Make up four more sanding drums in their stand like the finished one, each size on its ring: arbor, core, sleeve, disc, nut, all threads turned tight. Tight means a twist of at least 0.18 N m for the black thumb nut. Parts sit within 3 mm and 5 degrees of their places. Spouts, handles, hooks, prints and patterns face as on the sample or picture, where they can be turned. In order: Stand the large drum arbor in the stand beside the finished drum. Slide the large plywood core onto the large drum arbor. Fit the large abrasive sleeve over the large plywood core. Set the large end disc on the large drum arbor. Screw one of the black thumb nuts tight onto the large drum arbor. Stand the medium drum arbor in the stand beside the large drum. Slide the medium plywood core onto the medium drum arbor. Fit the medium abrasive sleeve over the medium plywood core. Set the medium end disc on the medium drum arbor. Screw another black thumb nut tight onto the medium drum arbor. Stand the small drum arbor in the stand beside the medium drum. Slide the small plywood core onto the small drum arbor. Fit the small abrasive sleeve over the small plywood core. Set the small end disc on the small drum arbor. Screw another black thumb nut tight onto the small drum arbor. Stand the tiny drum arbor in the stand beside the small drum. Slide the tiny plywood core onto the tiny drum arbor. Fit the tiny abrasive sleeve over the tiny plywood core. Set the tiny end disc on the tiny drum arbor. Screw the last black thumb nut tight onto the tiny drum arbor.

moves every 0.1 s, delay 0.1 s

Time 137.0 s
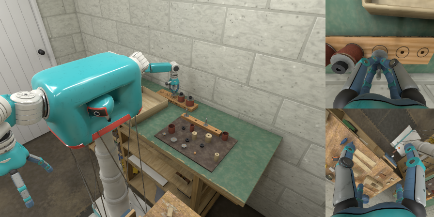C535 R407611325495600493568509573126t500427623i572500623m500572623r428500623e335573326 L519704599499600500400499494003t500506624i507500623m500490624r491500623e452637566

Lm499513493r510497495
Lm499513493r510497495
Lm499513493r510497495
L499500498m499513493r510497495
Lm499513493r510497495
L499503498m498513493r510497495
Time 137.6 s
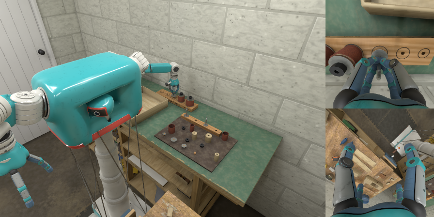C535 R407611325495600493568509573126t500427623i572500623m500572623r428500623e335573326 L519705599499600500400499494003t500506624i507500623m500490624r491500623e452638566

L499508498m498513493r510497494
L498509498m498513493r510497494
L498507498i491499495m498513493r510497494
L499505498i491499495m498513493r509497495
